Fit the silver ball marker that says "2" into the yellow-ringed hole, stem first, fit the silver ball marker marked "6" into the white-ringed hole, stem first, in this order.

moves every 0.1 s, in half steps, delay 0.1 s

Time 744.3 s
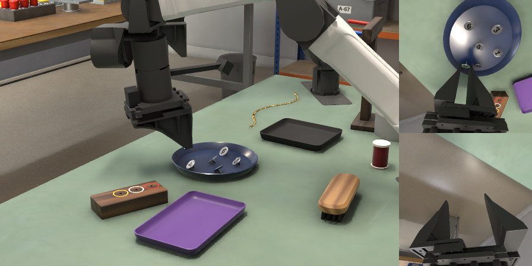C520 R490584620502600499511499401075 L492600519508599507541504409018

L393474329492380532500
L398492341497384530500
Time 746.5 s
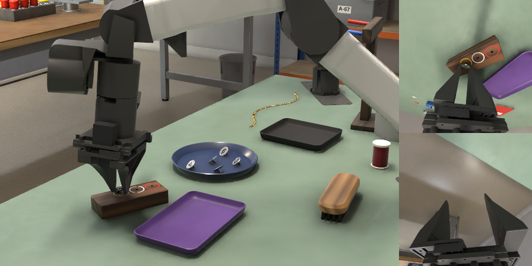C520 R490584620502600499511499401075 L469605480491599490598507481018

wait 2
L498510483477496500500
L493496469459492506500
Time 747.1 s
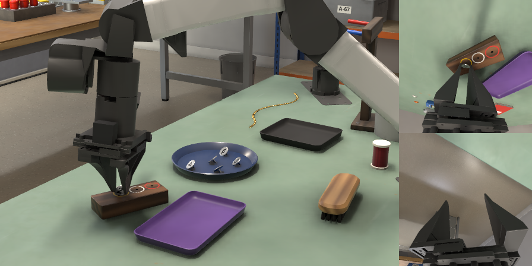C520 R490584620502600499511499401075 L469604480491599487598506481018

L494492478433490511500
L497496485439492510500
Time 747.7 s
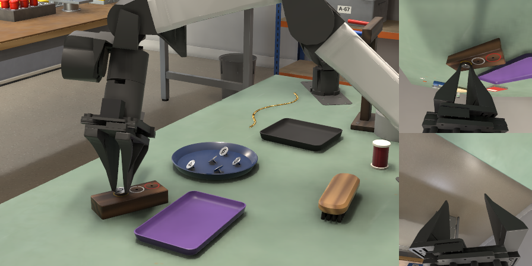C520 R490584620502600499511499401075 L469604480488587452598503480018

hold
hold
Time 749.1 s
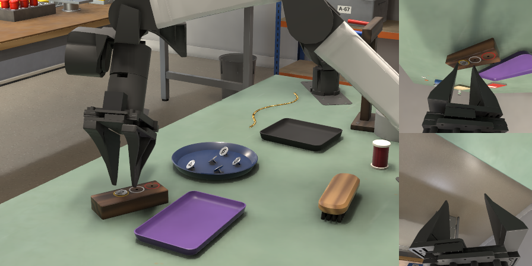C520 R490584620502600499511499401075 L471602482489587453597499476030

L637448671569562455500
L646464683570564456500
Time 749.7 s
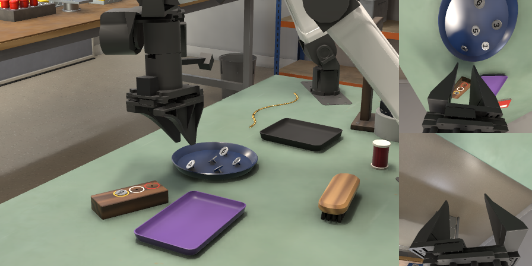C520 R490584620502600499511499401075 L496597514508599492578489438030

L574550594547534473500
L547548560536524480500
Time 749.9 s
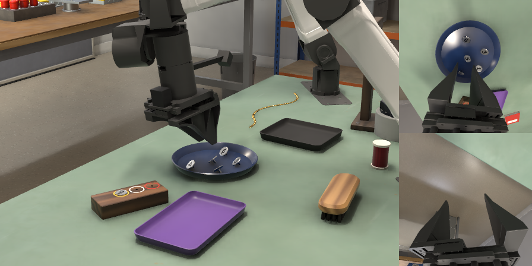C520 R490584620502600499511499401075 L505601523518598503569490429030

L523544526524512486500
L509538502513504490500
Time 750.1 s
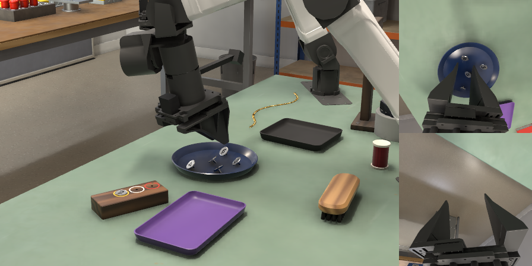C520 R490584620502600499511499401075 L509603529523597511564493423030

L501526493
L499518492504498495500
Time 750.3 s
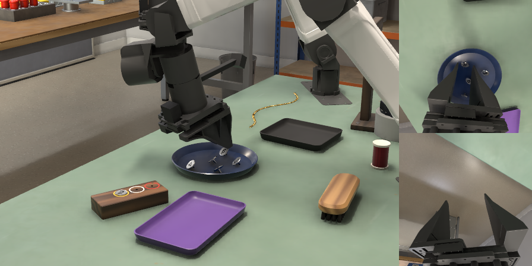C520 R490584620502600499511499401075 L510605530526595514562494422030

hold
hold
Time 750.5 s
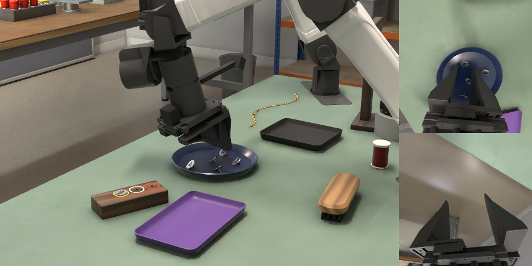C520 R490584620502600499511499401075 L510605529526595515563495422030

L505520504505502497500
L505524507508504496500
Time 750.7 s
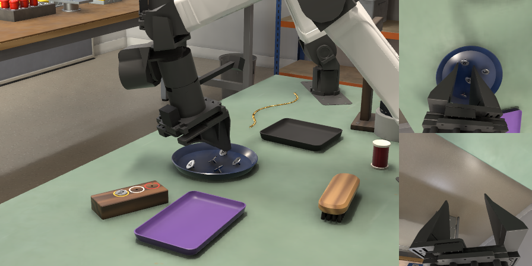C520 R490584620502600499511499401075 L510605529526595515563495422030

L505530507509506495500
L506530505
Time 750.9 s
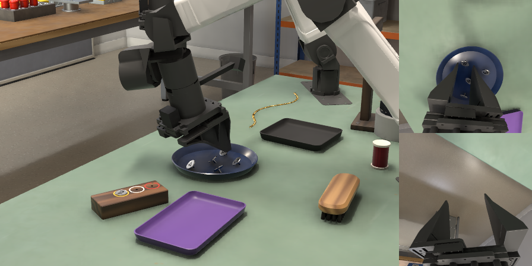C520 R490584620502600499511499401075 L510606529526595516563496422030

L506530502
hold
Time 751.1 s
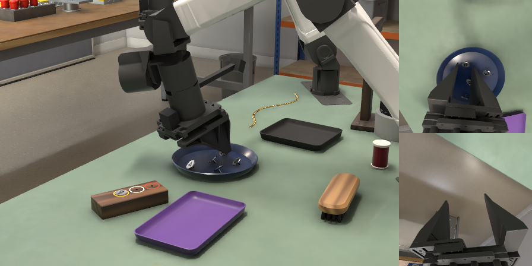C520 R490584620502600499511499401075 L510607530526595517562497421030

hold
L506518499502500494500
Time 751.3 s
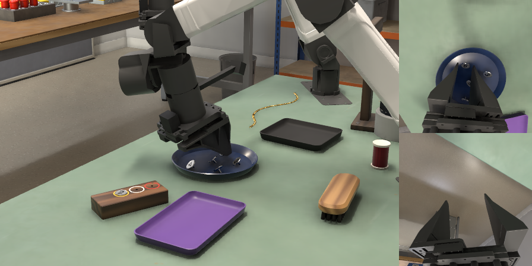C520 R490584620502600499511499401075 L510608530527595517561497421030

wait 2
L506516499502500494471
hold
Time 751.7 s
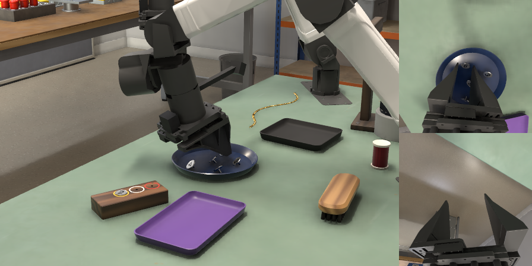C520 R490584620502600499511499401075 L510608530527595517561497421030

hold
hold
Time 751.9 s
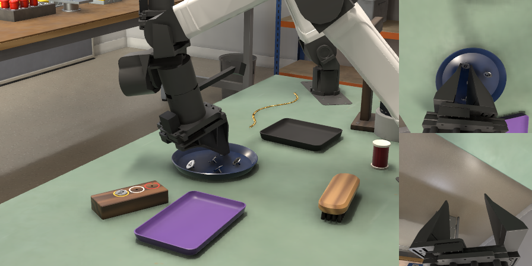C520 R490584620502600499511499401075 L510608530527595517561497421018

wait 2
L501484498501498498500
L498452493500494503500
L481432475497480508500
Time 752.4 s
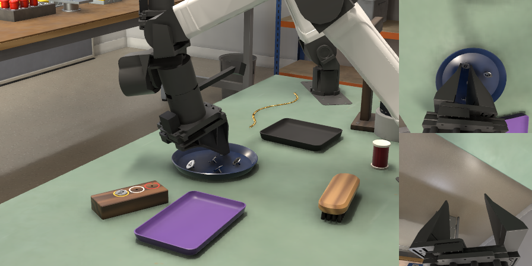C520 R490584620502600499511499401075 L510608530527595518561497421018

L459416452490464515500
L420410417489444527500
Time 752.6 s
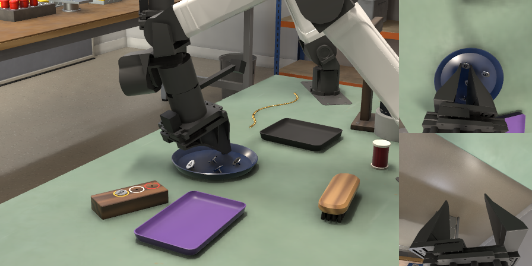C520 R490584620502600499511499401075 L510606529528595517563496422018

L388420384487432536500
L375454358487424533500
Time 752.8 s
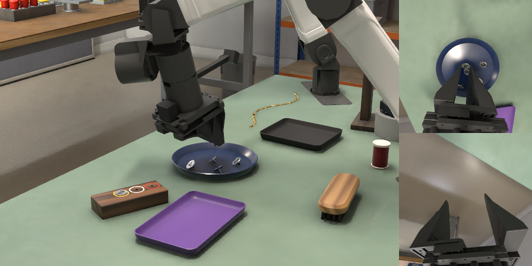C520 R490584620502600499511499401075 L505600524520596519572498430018

L370490345486422527500
L372510346486422524500
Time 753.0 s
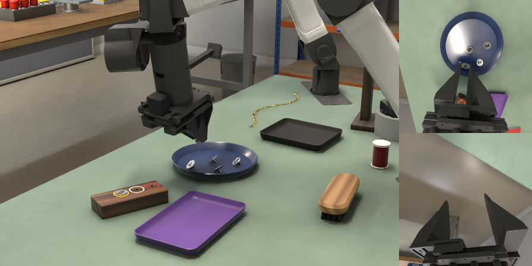C520 R490584620502600499511499401075 L497597513510598519583502445018

L371516353487424526500
L377524365490428525500
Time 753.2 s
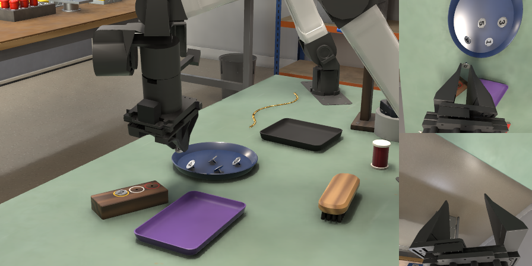C520 R490584620502600499511499401075 L489596501501598517592506461018

L389530379491432524500
L422524411492446519500
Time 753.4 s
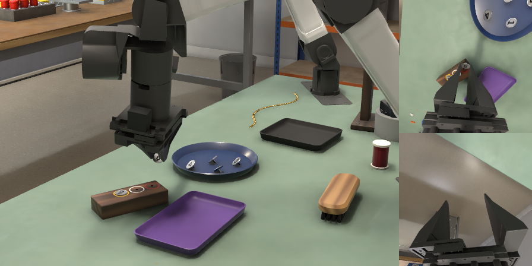C520 R490584620502600499511499401075 L481597491492599515597511477018

L453514443492460514500
L480518480493478502500
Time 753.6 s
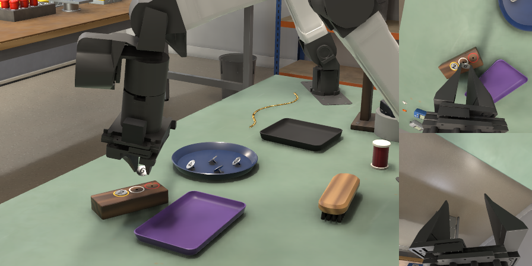C520 R490584620502600499511499401075 L476599484486598512598515490018

L503532505494492488500
L509528512496498486500
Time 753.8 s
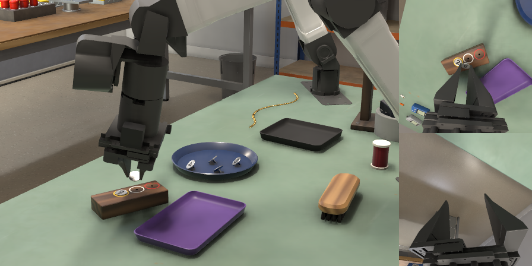C520 R490584620502600499511499401075 L474600482485598510599516495018

hold
L507524508
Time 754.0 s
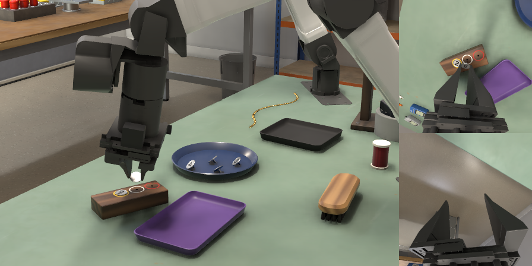C520 R490584620502600499511499401075 L475601483487599509599514495018

hold
hold
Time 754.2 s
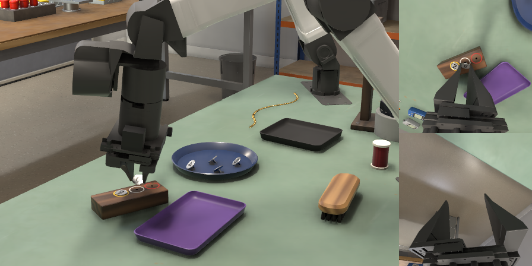C520 R490584620502600499511499401075 L475602484489599509599512494018

L501516498495498491500
L505522497491498485500
L502524497490498484500
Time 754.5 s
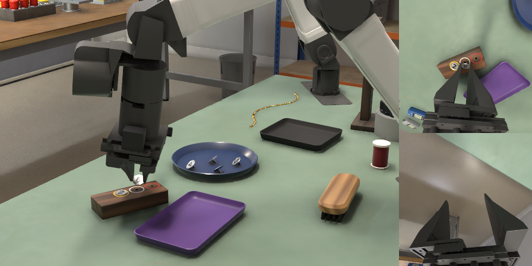C520 R490584620502600499511499401075 L475602484489599509599512494018

L501528498490500484500
L503530500491500485500
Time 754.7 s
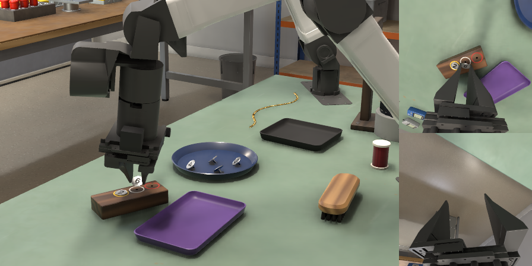C520 R490584620502600499511499401075 L475602483491599507599509494018

L504530498493500487500
hold
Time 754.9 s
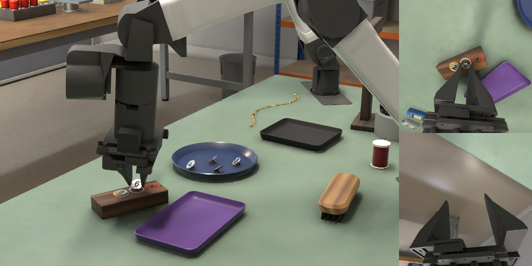C520 R490584620502600499511499401075 L475604484493600505600507494018

L504526498
hold
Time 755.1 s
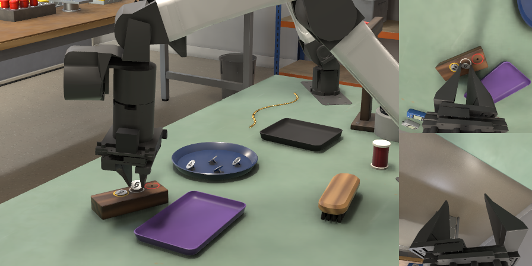C520 R490584620502600499511499401075 L475604483495600504600506494018

hold
L507528491491498488500
L510530485487498485500
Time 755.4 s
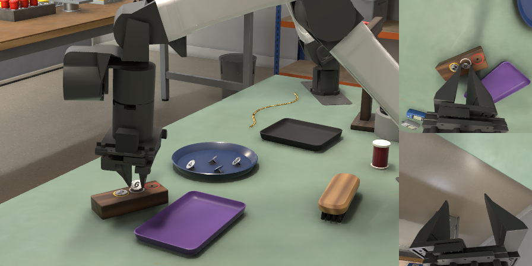C520 R490584620502600499511499401075 L475604483495600504600505494018

L508530481485498483500
L505530481
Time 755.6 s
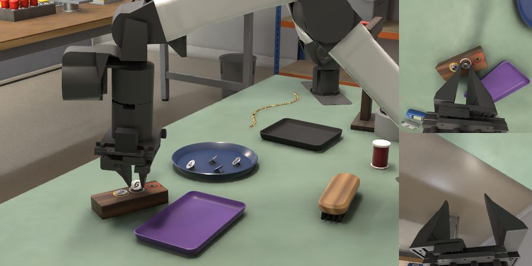C520 R490584620502600499511499401075 L475604483496600503600504493018

L500530480486496489500
L498530480
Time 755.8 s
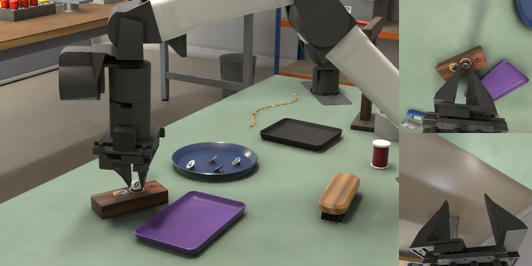C520 R490584620502600499511499401075 L475604483498600502600502494018

L495530481
hold
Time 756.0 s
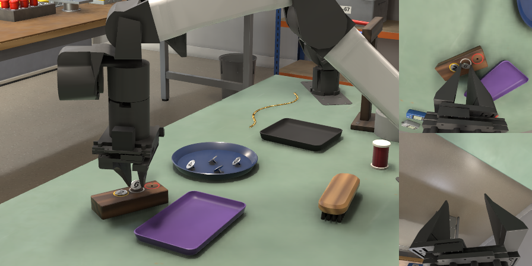C520 R490584620502600499511499401075 L475604483499600501600501494018

hold
L499528482488498493500
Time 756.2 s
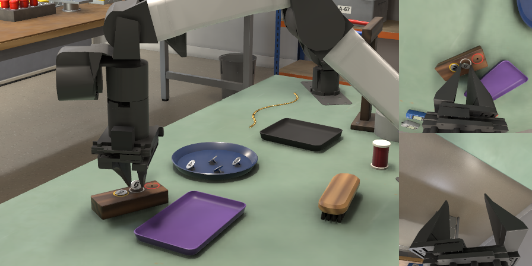C520 R490584620502600499511499401075 L475604483500600501600500494018

L505526481487498490500
L505526481486498489500
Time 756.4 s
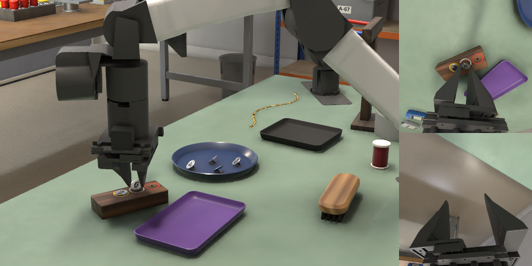C520 R490584620502600499511499401075 L475604483500600501600500494018

L504524482
L501522488490498490500
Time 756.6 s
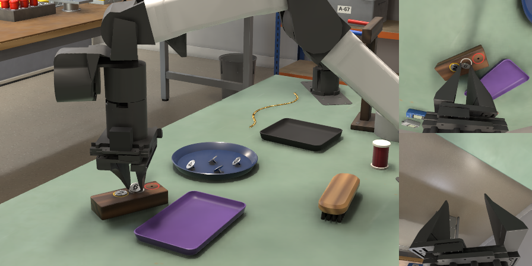C520 R490584620502600499511499401075 L474604482501600499600499494018

hold
L501524493
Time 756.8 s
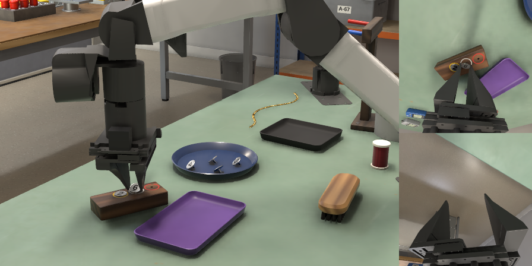C520 R490584620502600499511499401075 L474604482502600498600497494018

L501524493492498494500
hold
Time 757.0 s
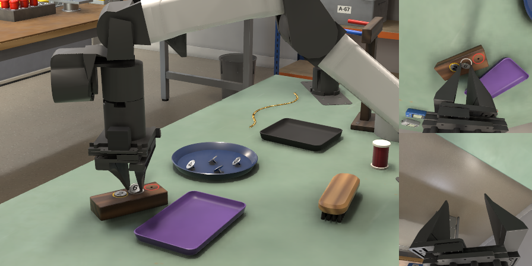C520 R490584620502600499511499401075 L474604482503600497600497494018

hold
L494510488480496502500
L487500485466496511500
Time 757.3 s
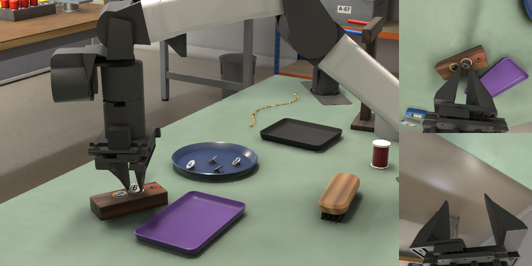C520 R490584620502600499511499401075 L474604482503600497600497494018

L485496483454496517500
L487496485444496520500
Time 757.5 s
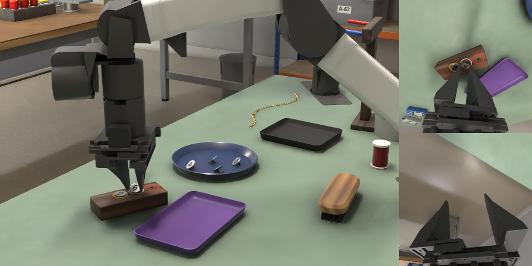C520 R490584620502600499511499401075 L474604482502600492600497494018

L488496486444496520500
L492496491448496518500
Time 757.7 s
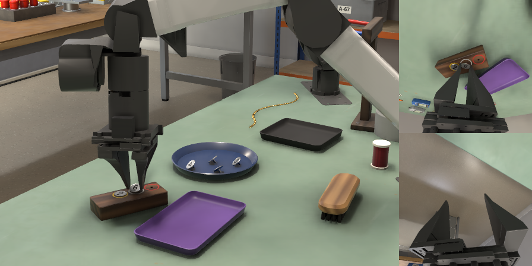C520 R490584620502600499511499401075 L474604482499598481600500494018

L495496496460496515500
L499496502473498509500
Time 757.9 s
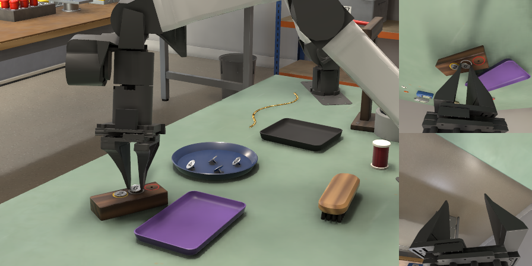C520 R490584620502600499511499401075 L474604482496595470600502493018

L500494503484498508500
hold
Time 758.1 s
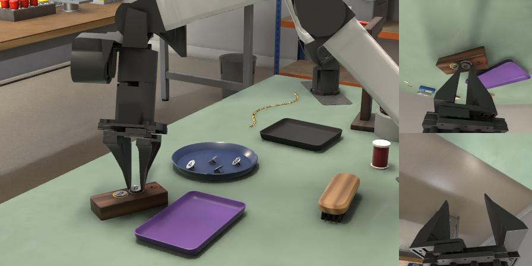C520 R490584620502600499511499401075 L474605482495593464600503493018

hold
L500494503498498503510
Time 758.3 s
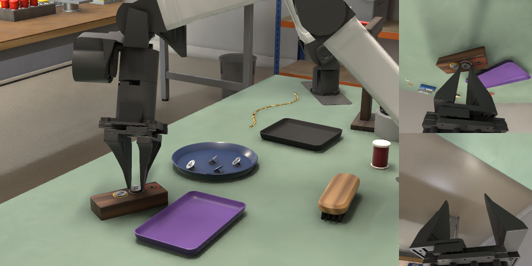C520 R490584620502600499511499401075 L474604482494592461600504493018

L500494503500498503509
hold
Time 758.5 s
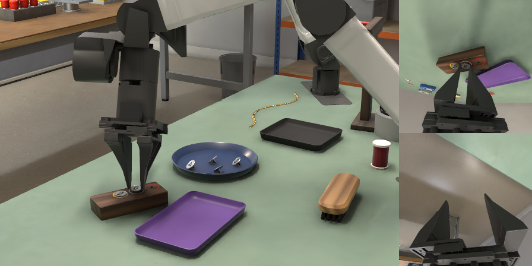C520 R490584620502600499511499401075 L474604482493592461600504493027

L503496502499500502500
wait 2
L509472512506500499500
L520448523517502495500
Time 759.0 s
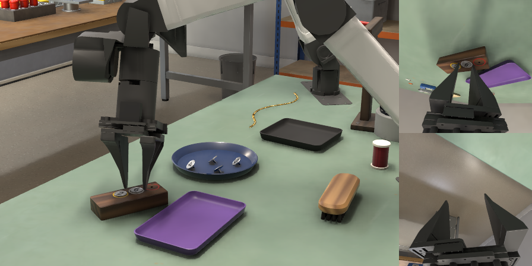C520 R490584620502600499511499401075 L474604482493592461600504493027

L542414543544504489500
L560382563572506486500
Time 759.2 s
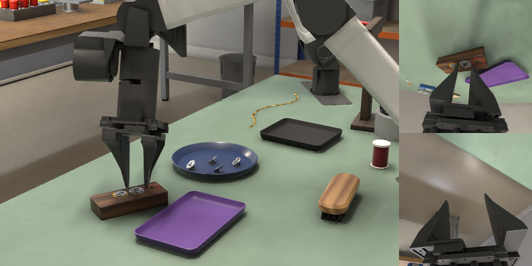C520 R490584620502600499511499401075 L475603483495593463600503494027

L559362567585506493500
L554356555585506498500
